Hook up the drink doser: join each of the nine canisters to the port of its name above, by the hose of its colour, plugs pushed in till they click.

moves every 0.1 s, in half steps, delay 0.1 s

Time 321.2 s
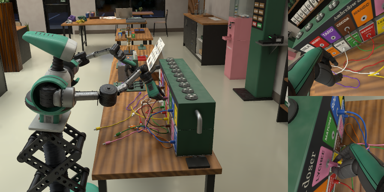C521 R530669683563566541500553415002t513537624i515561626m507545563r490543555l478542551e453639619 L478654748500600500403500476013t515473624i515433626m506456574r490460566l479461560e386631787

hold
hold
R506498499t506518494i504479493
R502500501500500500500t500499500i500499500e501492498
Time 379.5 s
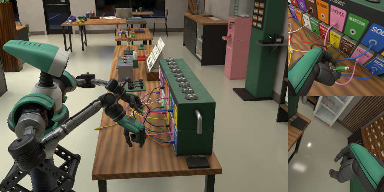C521 R491654515500600500599500487014t515527624i515567625m507543574r490540566l479539559e403631467 L496673648551576460456483412003t514466623i516441624m507456563r490458556l478458551e413650711

L552482541494438498500
L556484539495440496500
L569488536495452496500
L578492531497466497500
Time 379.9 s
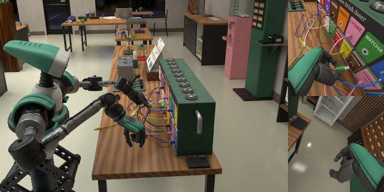C521 R491654515500600500599500487014t515527624i515567625m507543574r490540566l479539559e403631467 L510669658566573483498479402003t514466623i516441624m507456563r490458556l478458551e425653702

L577494520498482499500e542494462
L566496508e533490470
L540498502
L516500500
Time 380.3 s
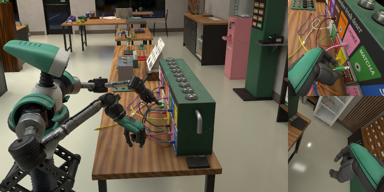C521 R491654515500600500599500487014t515527624i515567625m507543574r490540566l479539559e403631467 L523669661568573489507479403003t514466623i516441624m507456563r490458556l478458551e432651695

hold
hold
hold
L511504499
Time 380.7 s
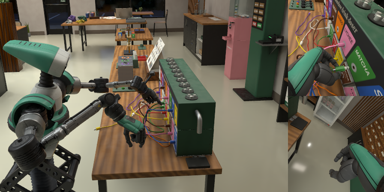C521 R491654516500600500599500487014t515527624i515567625m507543574r490540566l479539559e403631467 L523669661568572488506479402003t514466623i516441624m507456563r490458556l478458551e432651695

L523508498
L524506499
L518502500
L514500499
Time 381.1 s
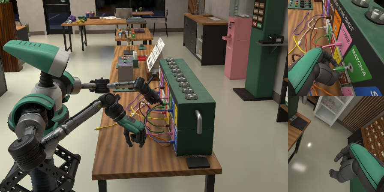C521 R491654515500600500599500487014t515527624i515567625m507543574r490540566l479539559e403631467 L527670660568573488506479402003t514466623i516441624m507456563r490458556l478458551e434652693

L513500500
L507498501
hold
hold
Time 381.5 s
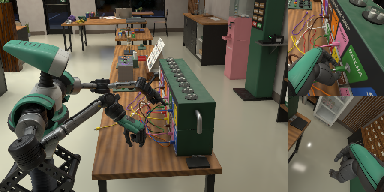C521 R491654515500600500599500487014t515527624i515567625m507543574r490540566l479539559e403631467 L529670660568572488506479402003t514466623i516441624m507456563r490458556l478458551e435652692

L503496497500490503500t505471488i506529486m500499500r500499500
L502494494499482504500t505470487i506530485
L505494494500482503500i506531484
L508494496500488503500t505470487
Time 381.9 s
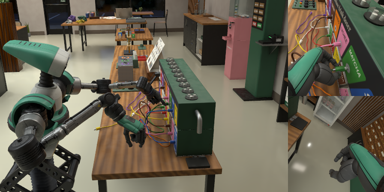C521 R490654515500600500599500487014t515527624i515567625m507543574r490540566l479539559e403631467 L529669660567574495516479404003t514466623i516441625m507455562r490457556l478458551e438651688

L511494496500490503500
L513494497500490503500
L515496497502488501500
L517498496500490500500
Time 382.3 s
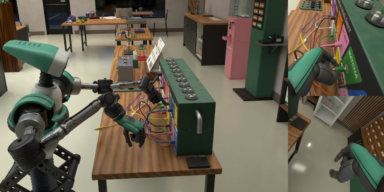C521 R490654516500600500599500487014t515527624i515567625m507543574r490540566l479539559e403631467 L531669660566575500523480405003t512465623i516441625m507455562r490457556l478458551e441650684

L512500495500492500500t508471487i506532483
L510498498
hold
hold
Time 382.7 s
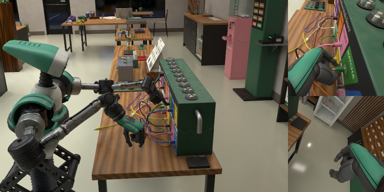C521 R490654516500600500599500487014t515527624i515567625m507543574r490540566l479539559e403631467 L531669659566575502526480406002t512465623i516440625m507455563r490457556l478458551e442650682

hold
L503498500t505485495i503518493
L499498502t500501500i500501500
L500500503501506498500i500499500
L500500503501512498500t500501500i500498500
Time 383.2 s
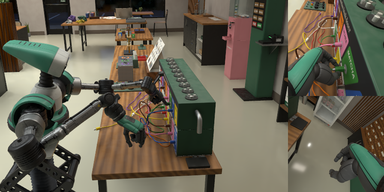C521 R491654515500600500599500487014t515527624i515567625m507543574r490540566l479539559e403631467 L531669659566575501525480405005t511467623i515439625m507455563r490457556l478458551e442650683

L495500503500514497500t501501500i500498500
L489500504500514497500e483500527
L479504501t500501500e483500527
L472506500
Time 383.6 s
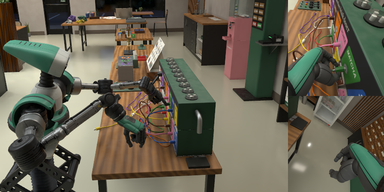C521 R491654515500600500599500487014t515527624i515567625m507543574r490540566l479539559e403631467 L530669660567574496517480404008t512468623i515437625m507455563r490457556l478458551e438650688

L477506499t500500499
Lt501501500m500500502r500501502l500501501
Lt502502501m500502504r500502503l500502504
L500500500t503501502i500503500m499502511r500503510l501503509
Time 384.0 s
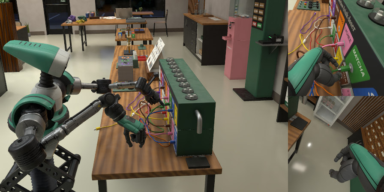C521 R491654515500600500599500487014t515527624i515567625m507543574r490540566l479539559e403631467 L526670660567574496516480403008t512469623i515437625m507455563r490457557l478458551e437651689

Lt502498501i500505500m499501510
Lt501496501i500505500
Lt501495500i501506500
Lt501495500i501505500
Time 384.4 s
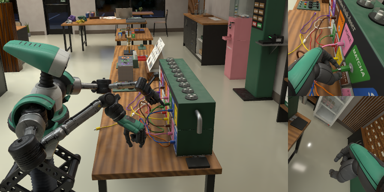C521 R491654515500600500599500487014t515527624i515567625m507543574r490540566l479539559e403631467 L526670660567574496516480403004t515468624i516441626m506456574r490460566l479461560e437651689

Lt500495500i501506500
Lt500497500i501506500
Lt501494498i501507498r500500499
Lt502482494i503518493m500500497r500500497l501500498
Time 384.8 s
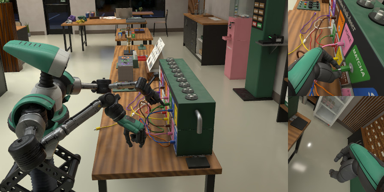C521 R491654515500600500599500487014t515527624i515567625m507543574r490540566l479539559e403631467 L526670660567574496516480403000t515465625i516445627m506456574r490460566l479461560e437651690

Lt503472489i505527487l501500497
Lt503470488i505527487m500500497r500500497
Lt503469488m500500497r500500497l501500497
Lt502478492i504522491m500500497r500500497
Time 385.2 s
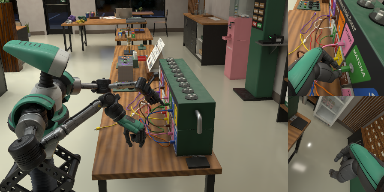C521 R490654515500600500599500487014t515527624i515567625m507543574r490540566l479539559e403631467 L526670660567574496516480403000t515464625i516446626m506456571r490460563l479461557e437651690

Lt502481493i504519492m500500497r500500497l501500498
L502500501t502483494i503517493m500500497r500500497l500500498
L504500501t502485495i503516494m500500497l500500498
L506500499m501500497r500499497l500500498
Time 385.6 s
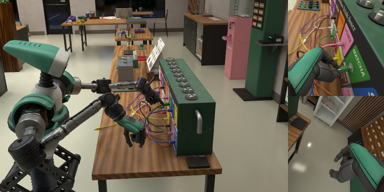C521 R490654515500600500599500487014t515527624i515567625m507543574r490540566l479539559e403631467 L526670660567574496516480403000t515463625i516445626m506456567r490460560l479461554e437651689

L507498498t502483494i504519493m501500497l500499498
L512496495t502480493i504522491
L518494491t502478492i501525490m500499498r500499499
L527492486t501476490i497525488r500499499l500499499
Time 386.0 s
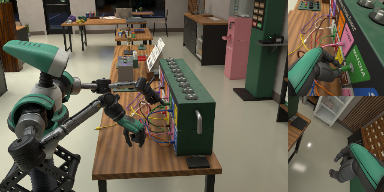C521 R490654516500600500599500487014t515527624i515567625m507543574r490540566l479539559e403631467 L526669660567574496517480404000t515462625i521445627m507456564r490460557l479460552e438651688

L526496485t505474489i504530486
L527498486t506473488i505530486r500499499l500499499
L529502487r499498499l500499499
L530504489
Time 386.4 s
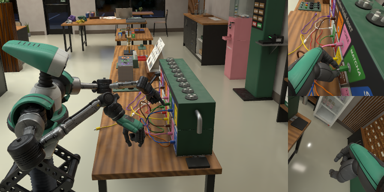C521 R489653516500600500599500487014t515527624i515567625m507543574r490540566l479539559e403631467 L528668659566575497518480404000t511460624i516444627m507455563r490458556l478459551e439650686

L530506491
L531504494
L529502496
L529500493
